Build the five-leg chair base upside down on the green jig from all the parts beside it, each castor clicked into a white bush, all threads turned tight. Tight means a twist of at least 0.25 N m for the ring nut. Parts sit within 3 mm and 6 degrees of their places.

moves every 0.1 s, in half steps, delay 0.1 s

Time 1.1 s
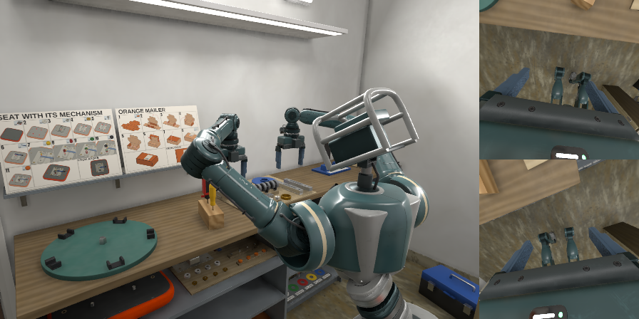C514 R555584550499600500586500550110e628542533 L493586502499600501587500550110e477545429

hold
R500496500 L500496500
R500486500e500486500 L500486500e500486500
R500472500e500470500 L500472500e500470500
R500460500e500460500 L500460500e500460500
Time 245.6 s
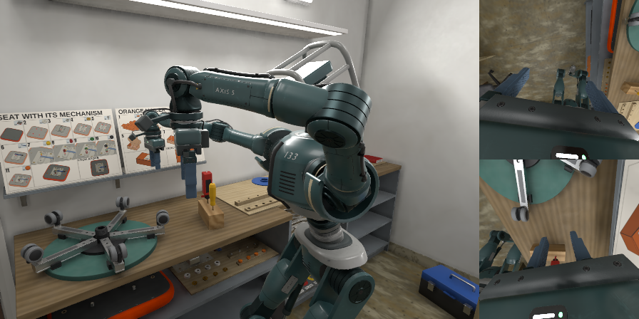C514 R412589559501600500440500580043e479552579 L476553401499600500475500597110e541511366

B447479499
B444478499
B441477500
B438475500
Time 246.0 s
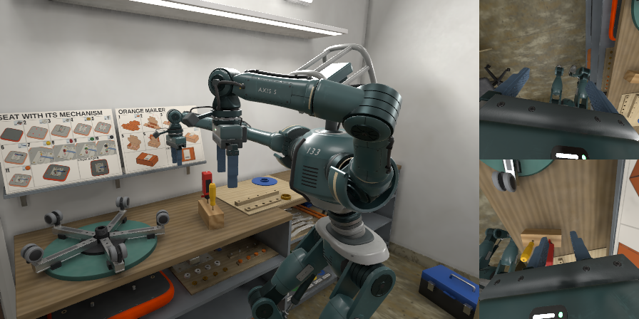C514 R433589575501600500441500580043e500552595 L497553416499600500475500597110e560511381

B436475499
B435474499
B434474499
B434473499
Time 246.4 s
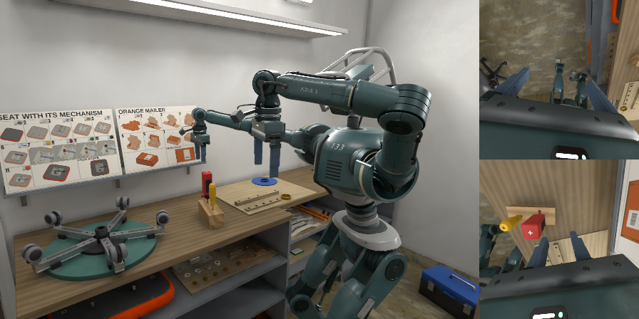C514 R458589594501600500441500580043e524552613 L522553435499600500476500597110e585511399

B435474499
B435474499
B436475499
B438475500
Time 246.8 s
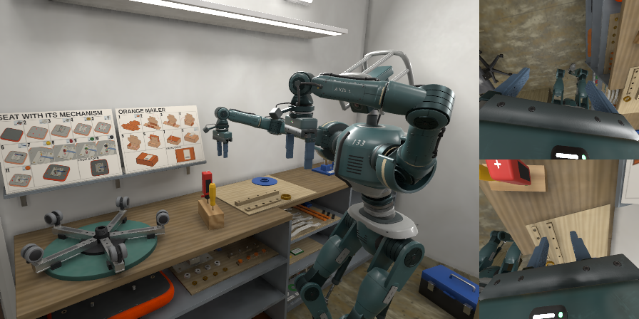C514 R483589613501600500441500581043e550552632 L547553454499600500476500597110e610511417

B440476500
B444478499
B447479499
B451481499
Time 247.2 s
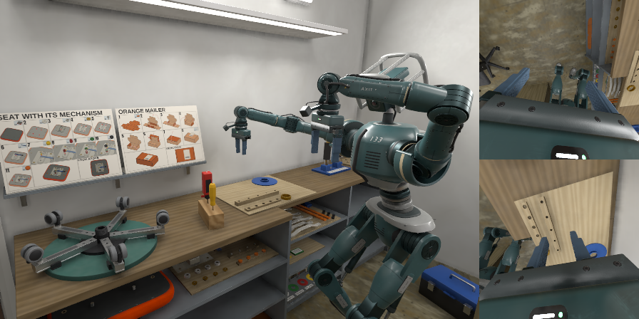C514 R506589630501600500441500581043e573552649 L570553470499600499476500597110e633511434

B455482500
B461484500
B466486500
B471489499
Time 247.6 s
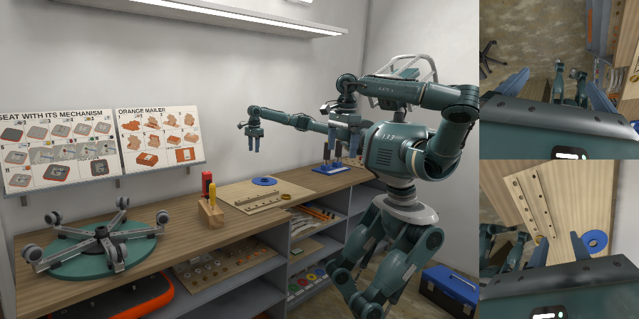C514 R523589642501600500441500581043e591552662 L586553483499600499476500597110e650511447

B476491499
B482493500
B489495500
B495498500
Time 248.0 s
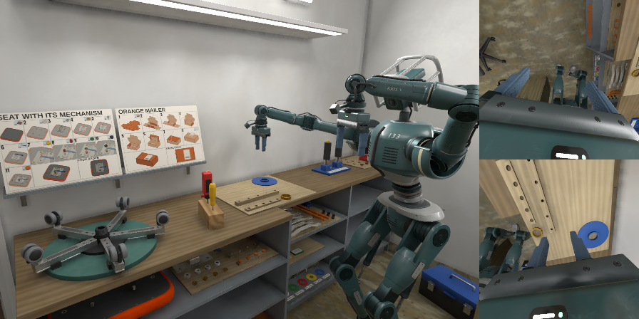C514 R532589648501600500441500581043e601552668 L595553489499600499476500597110e660511454

hold
hold
hold
hold
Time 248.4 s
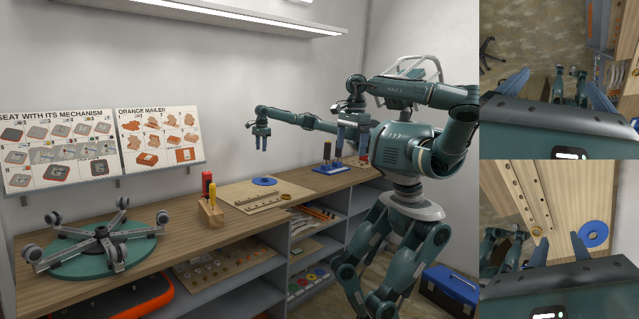C514 R532589648501600500441500581043e602552669 L595553489499600500476500597110e661511455

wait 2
R503510513500510500533
R505524528500522500500
R510544550500540500500
R513558568500556500500
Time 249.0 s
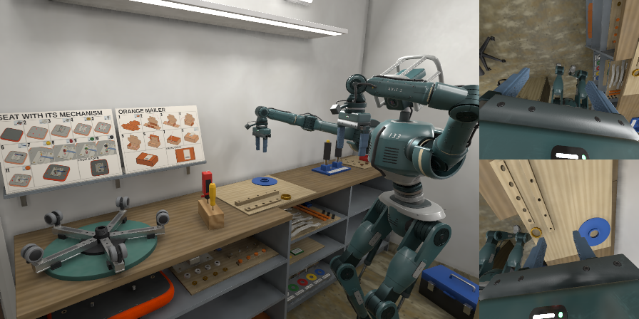C514 R533591651501600500448500585057e603554671 L595553489499600500476500597110e661511455

R517568579500564500500
R516568581499566502500
R516568581501566502500
R516568581502566501500
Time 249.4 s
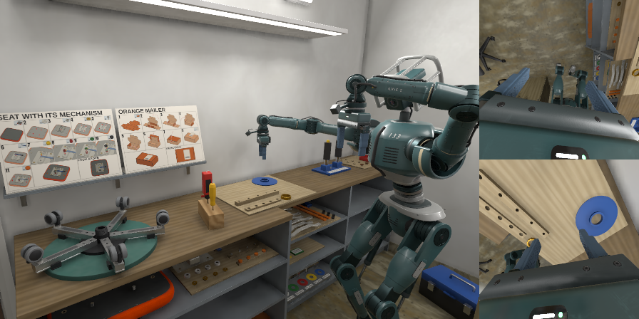C514 R536605668501600499492501600076e610559678 L595553489499600500476500597110e661511455

R516570583500566500500
R516570583500566500500
R516570581502566501500e511514507
R515568578502564501500e500514500
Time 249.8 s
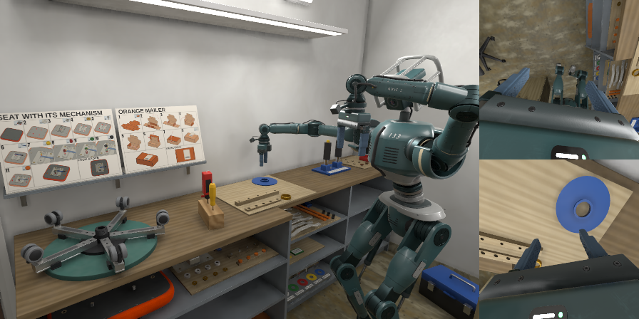C514 R539621686501600499542500591076e614564681 L595553489499600500476500597110e661511455

R512568571499556502500e491518496
R510570558500546500500
R507558535502528501500
R503542511502512501500
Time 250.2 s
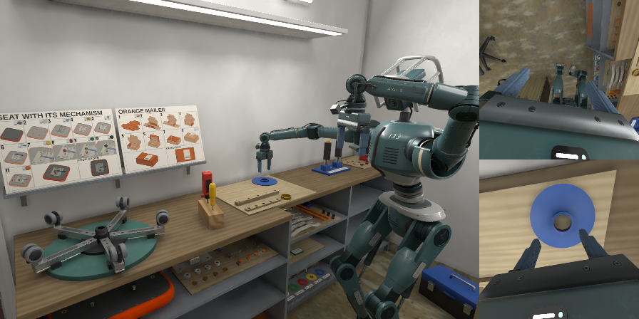C514 R542637702500600499576500564076e613568680 L595553489499600500476500597110e661512455

R501520502
hold
R498500499
hold
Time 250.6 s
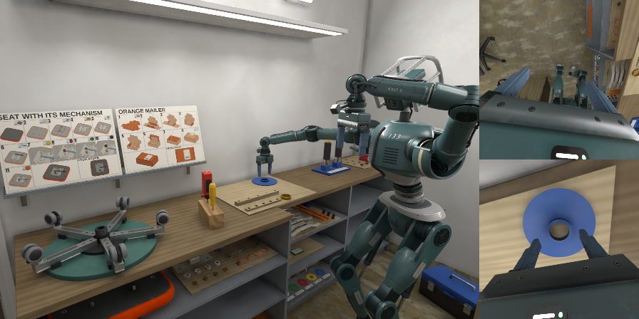C514 R543642703500600500580500560076e612570679 L595553489499600500476500597110e661512455

hold
hold
R502510501
R502522501
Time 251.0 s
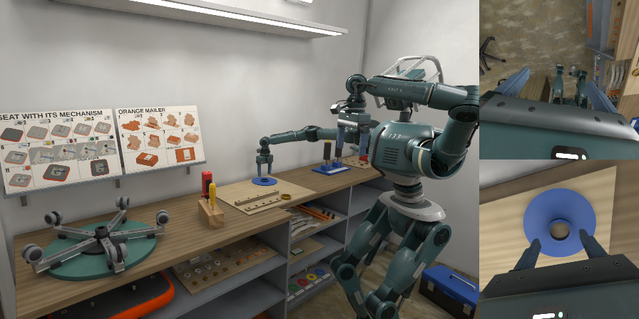C514 R542642703500600500580500560076e611570679 L595553489499600500476500597110e661512455

R500532500
R498538499
R500534500
R500524500
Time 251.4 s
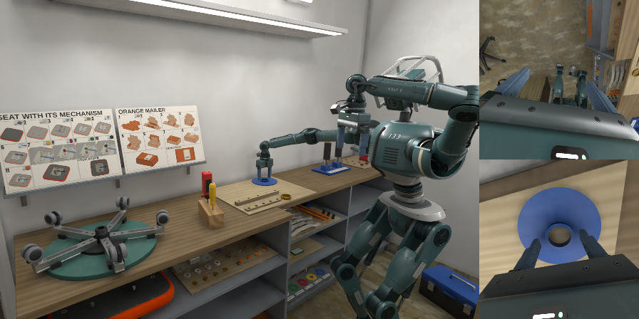C514 R542651703500600500580500560076e609574676 L595553489499600500476500597110e661512455

R500512500
hold
R500500500
hold
R500500500500498500460
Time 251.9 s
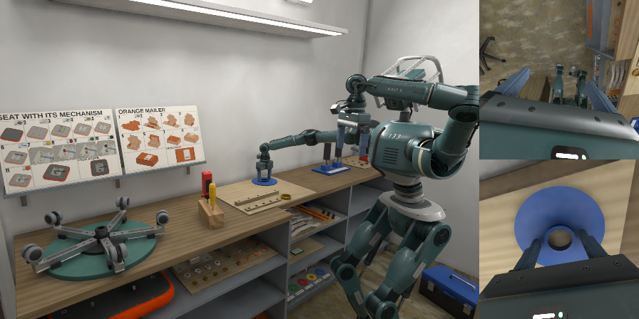C514 R543652703500600500580500560076e609575676 L595553489499600500476500597110e661512455

R500500500500498500460
R500500500500500500460
R500500500500502500460
R500500500499500502460
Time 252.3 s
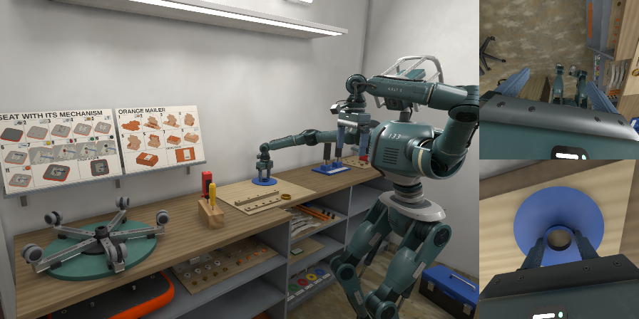C514 R543652703500600500579500561058e609575676 L595553489499600500476500597110e661512455

R500500500499500502490
R500498500500500500490
R498486499500500500490
R497468495
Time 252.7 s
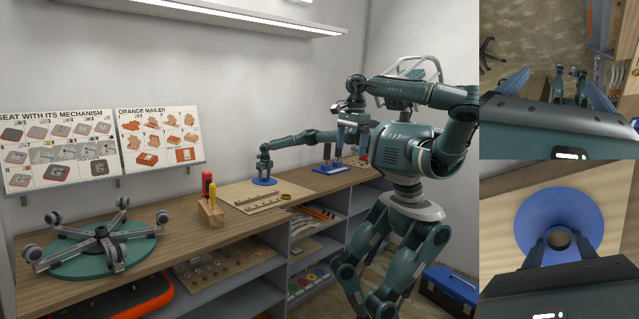C514 R543652703500600500579500561057e609575676 L595553489499600500476500597110e661512455

R496444484
R492428469
R485424448
R480428433
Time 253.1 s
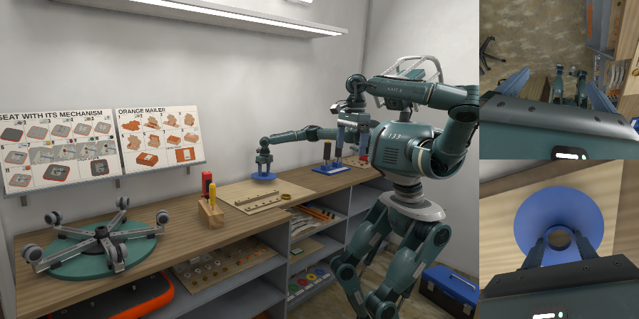C514 R541639698500600500579500561057e612570679 L595553489499600500476500597110e661512455

R478430426e494472498
R477430424e487472493
R477430424
R478430426
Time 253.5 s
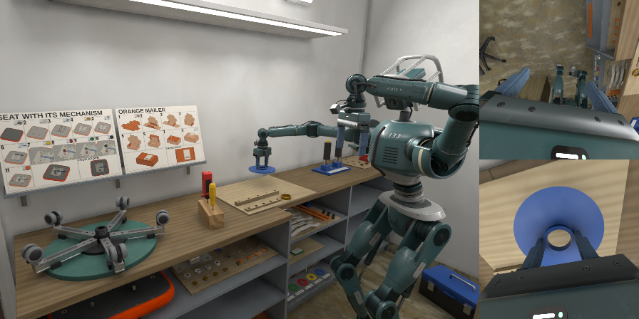C514 R536624682500600500579500561057e612564680 L595553489499600499476500597110e661511455

R476430426
R478432426500502500500
R477430424
R477428424
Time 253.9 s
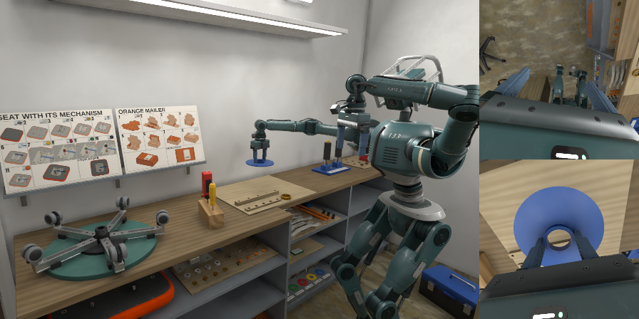C514 R531609666500600500580500560057e607560675 L595553489499600500476500597110e661511455

R476430426
R478432428
R479434428e470466455
R480438433
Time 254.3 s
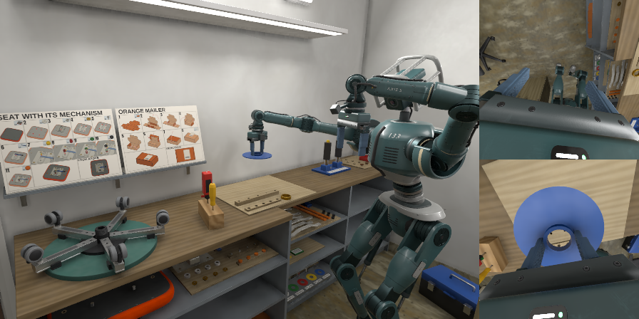C514 R526594649500600500580500560057e599555666 L595553489499600499476500597110e661511455

R484452450
R490468468
R495484486
hold
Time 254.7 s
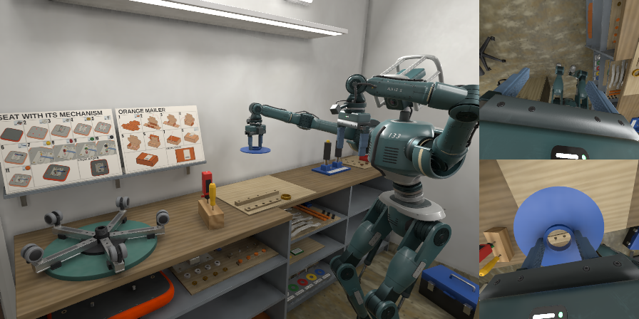C514 R523585639500600500580500560057e594549658 L595553489499600500476500597110e661511455

hold
hold
B503501500
B508503500
B515506500
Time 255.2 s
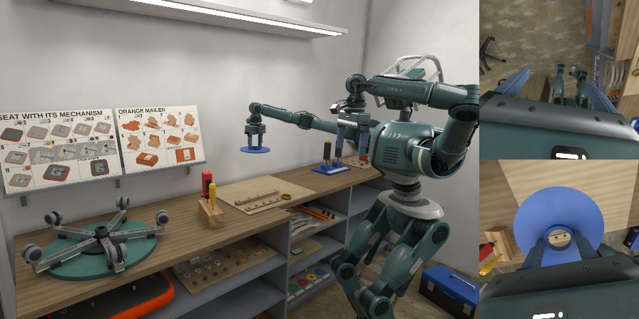C514 R523585639500600500580500560057e593549657 L594553489499600499476500597110e660511454

R499500498 B520508501
B526510501
B531512501
B536515501
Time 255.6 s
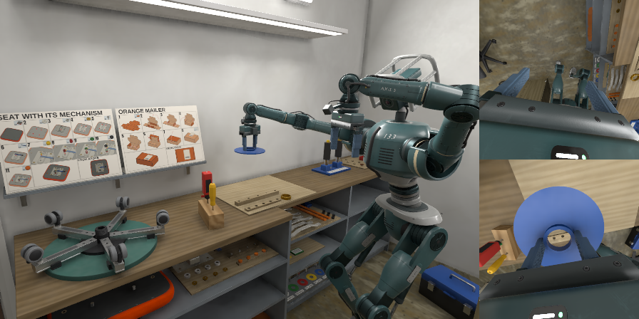C514 R514585632500600500580500560057e586549652 L586553482499600499476500597110e653511449

B540517501
B545518501
B549519501
B553521501
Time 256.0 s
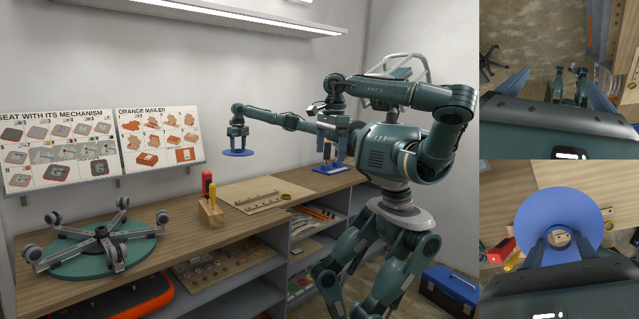C514 R497585620500600500580500561057e570549640 L570553470499600500476500597110e638511438

B556522502
B559523502
B562525502
B563526501
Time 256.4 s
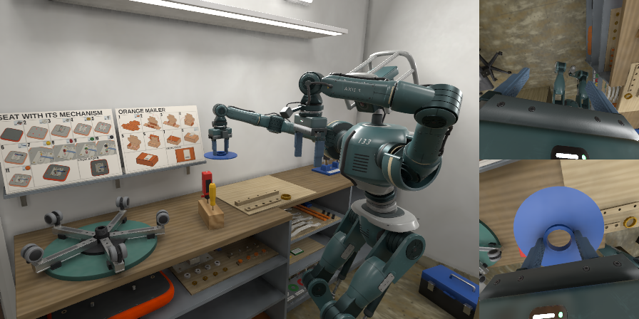C514 R475585603500600500579500561057e548549624 L548553454499600499475500597110e617511422

B565526502
B566526502
B568527502
B567526501
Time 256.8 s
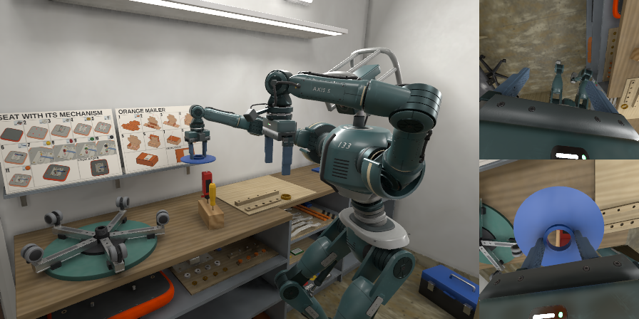C514 R449585583500600500579500561057e523549605 L523553434499600500475500597110e593511403

B566526502
B565526502
B563526502
B562525501
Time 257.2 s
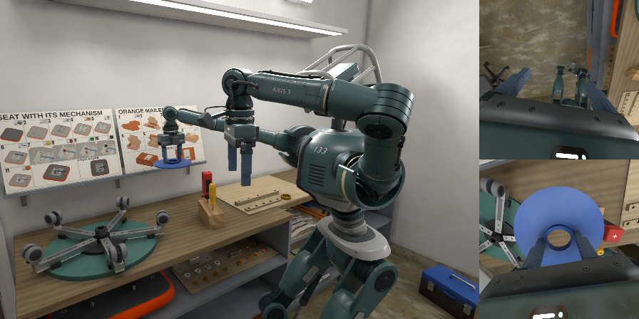C514 R424585564500600500579500562057e497549586 L498553415499600500474500597110e568511384

B559523501
B557523502
B553521502
B549519501
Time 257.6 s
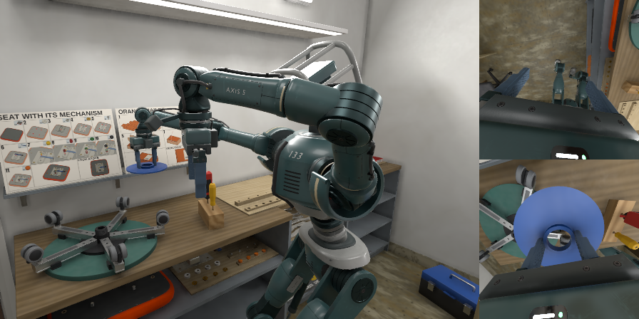C514 R401585546500600500578500562057e474549568 L476553397500600500474500596110e546511367

B545518501
B540516501
B536515501
B531513501
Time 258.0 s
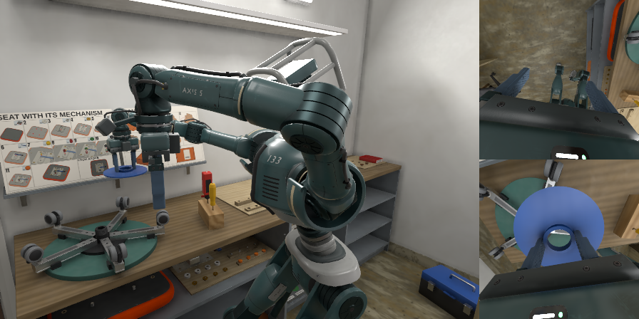C514 R384585533500600500578500562057e456549554 L460553385499600500473500596110e529511354

B526510501
B520507500
B515506500
B508504500
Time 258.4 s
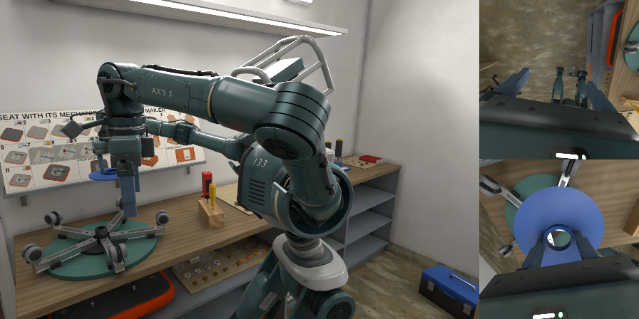C514 R375585526500600500578500563057e446549546 L451553378500600500473500596110e519511346

hold
hold
hold
hold
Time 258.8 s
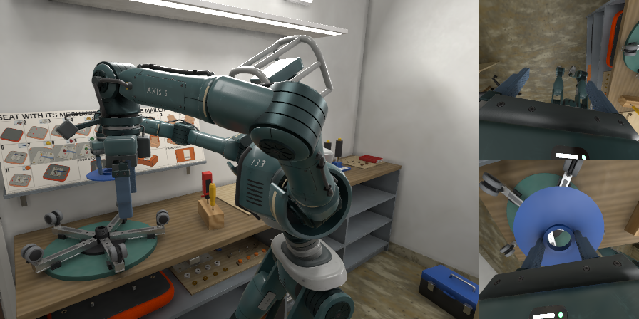C514 R374585525500600500578500563057e444549545 L450553377499600500473500596110e517511344

hold
hold
hold
R498512493
R494528484
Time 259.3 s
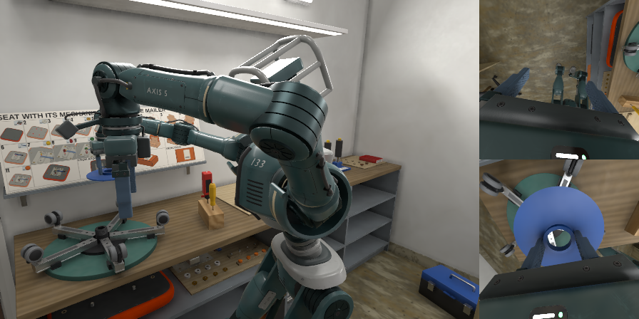C514 R374585525500600500578500563057e444549545 L450553377499600500473500596110e517511344

R491552471
R487574462501502498500
R485586455
R484590452498502499500
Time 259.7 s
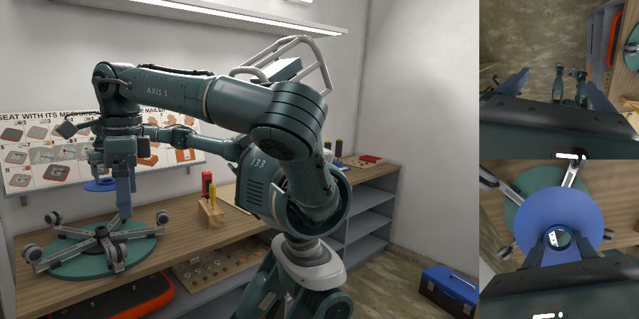C514 R372596519501600500578499562057e442554542 L450553377499600500473500596110e517511344

R485588453498502499500
R485588455e485534461
R488582466e486528465
R493574478
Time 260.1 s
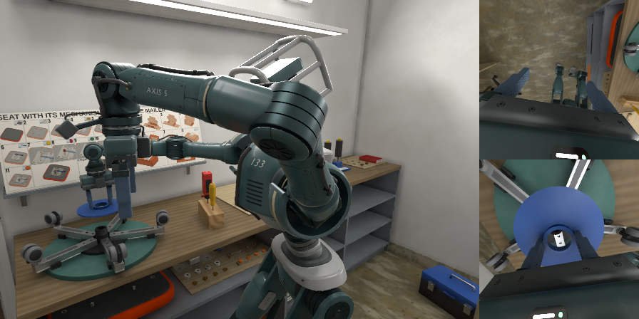C514 R368617508502600499579499561057e438563535 L450553377499600499473500596110e517511344

R496554491
R499538496
R500518500500502500500
hold
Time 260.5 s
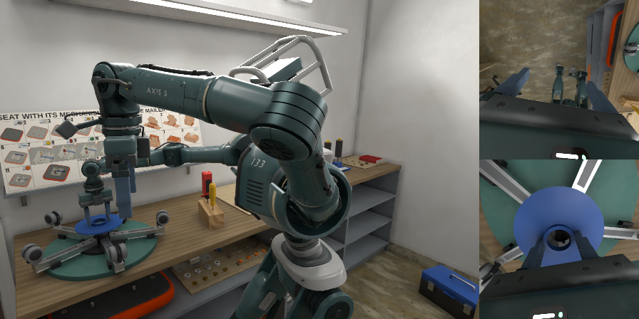C514 R367631505502600499579499561057e437569530 L450553377499600500473500596110e517511344

hold
hold
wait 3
R502496501
hold
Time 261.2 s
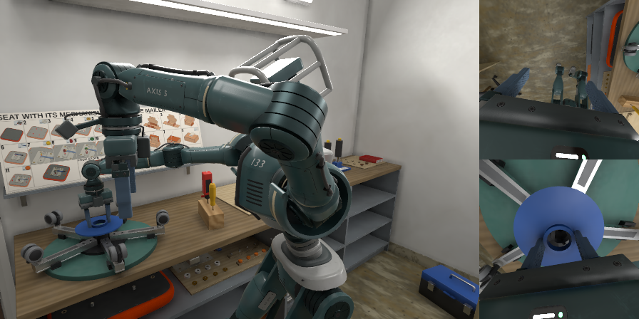C514 R367631505502600499580499560057e437569530 L450553377499600500473500596110e517511344

hold
hold
R502504501
R502510501
R502510501
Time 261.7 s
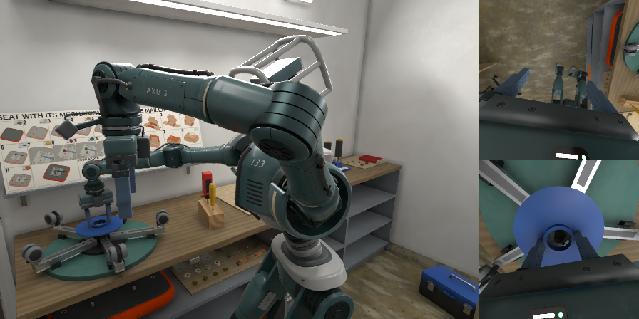C514 R368631505502600499580499560057e437569531 L450553377499600500473500596110e517511344

R502506499
R501504498
R500506500
R500510500
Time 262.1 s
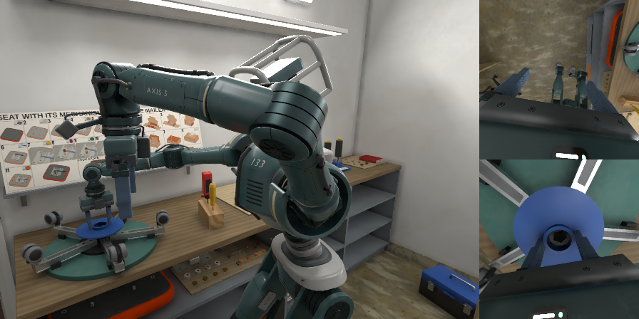C514 R368633505502600499580499560057e437570531 L450553377499600500473500596110e517511344

R500514500
hold
hold
R500498500
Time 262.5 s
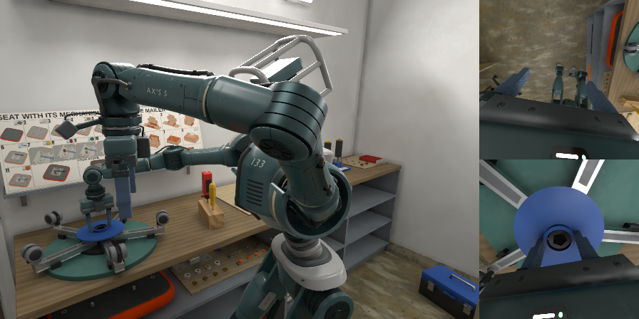C514 R368636506502600499580499560057e437571530 L450553377499600500473500596110e517511344

hold
R500500500
R501510498
R501520498
R500524500
R500520500
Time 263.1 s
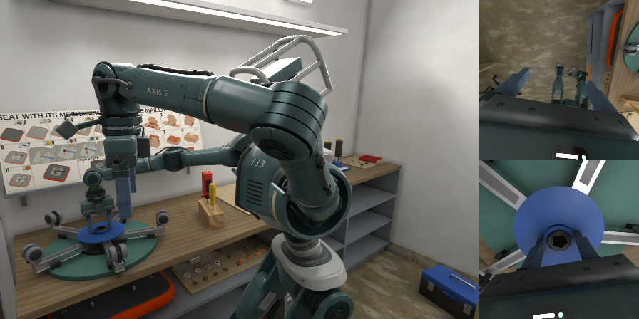C514 R368638505502600499580499560057e437572530 L450553377499600500473500596110e517511344

R500512500
hold
hold
hold
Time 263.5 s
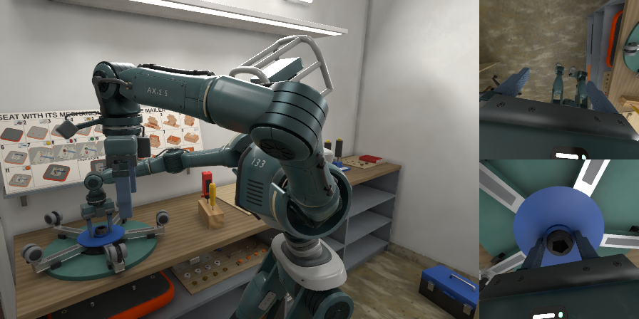C514 R368641505501600499580500560057e438574529 L450553377499600500473500596110e517511344

R500502500501500498519
hold
hold
hold
hold
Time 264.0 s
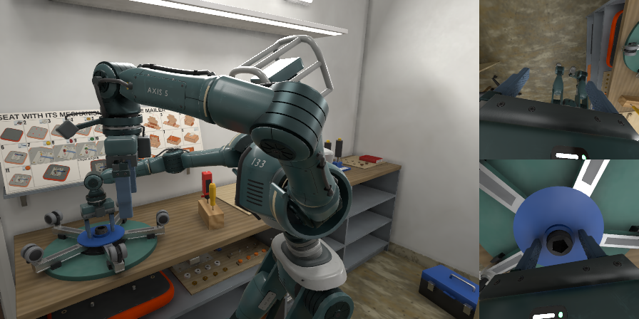C514 R368641506502600499580499560076e437574529 L450553377499600500473500596110e517511344

hold
R500494500
R500478500
R508456494500496500500
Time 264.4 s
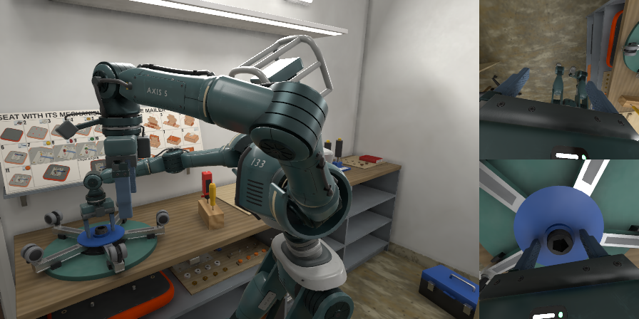C514 R368640505502600499580499560076e437574529 L450553377499600500473500596110e517511344

R525440482500488500500
R545440464500480500500e513466545
R566452447500472500500
R580462438500466500500
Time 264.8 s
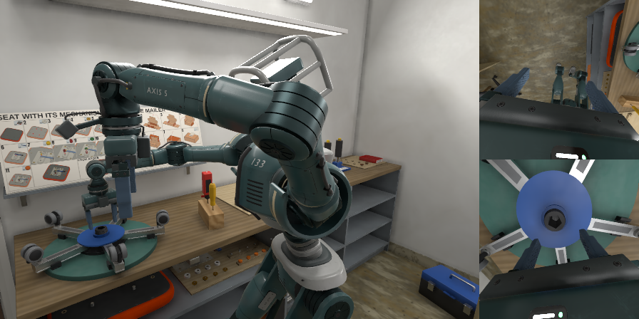C514 R375628500501600500572499569076e439568536 L450553377499600500473500596110e517511344

R584464433500464500500
R583464435501464498500
R581466434501464498500
R566472445498470499500
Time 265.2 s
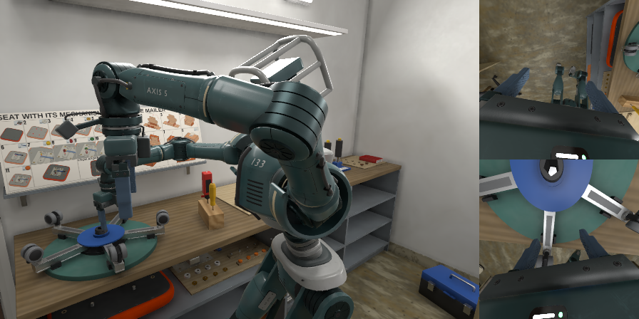C514 R393620485501600501551499586076e442565542 L450553377499600500473500596110e517511344

R547480461498478499500e497484497
R528488478501488498500e499490496
Re499496498
hold
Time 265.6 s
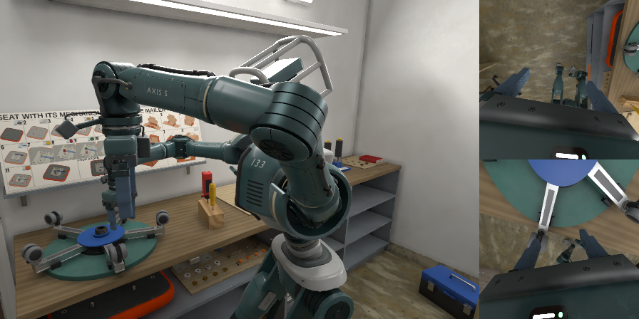C514 R402616478501600501538499592076e441563542 L450553377499600500473500596110e517511344

hold
hold
B499499500
B495498500
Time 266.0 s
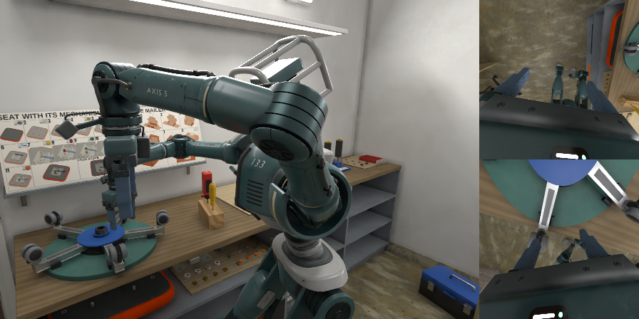C514 R402616478501600500538499592076e441562542 L450553377499600500473500596110e517511344

B489496500
B483494499
B477491499
B472489499
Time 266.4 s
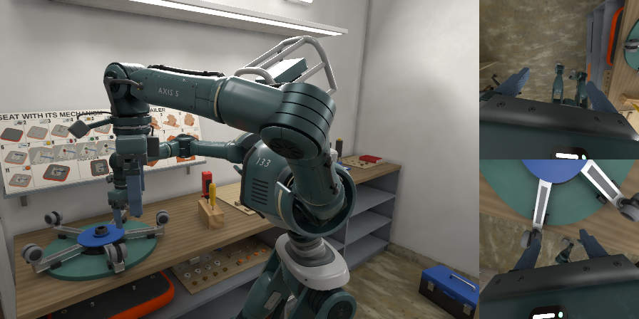C514 R407616482501600501538499592076e445562545 L455553380499600500473500596110e521511347

B467487499
B462485499
B458483499
B454482498
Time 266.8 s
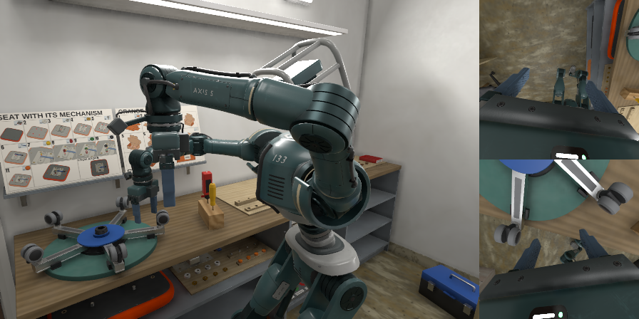C514 R420616492501600501539499592076e458562554 L468553390499600500474500596110e533511357

B450480498
B446478498
B443477498
B440477498
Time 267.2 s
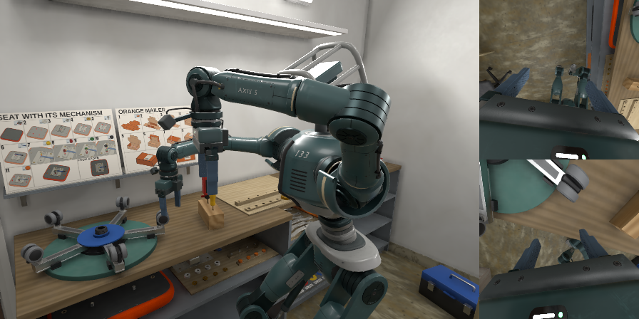C514 R440616508501600500539499592076e477562569 L487553406499600500474500597110e551511371

B438476498
B436474498
B435474498
B433473498
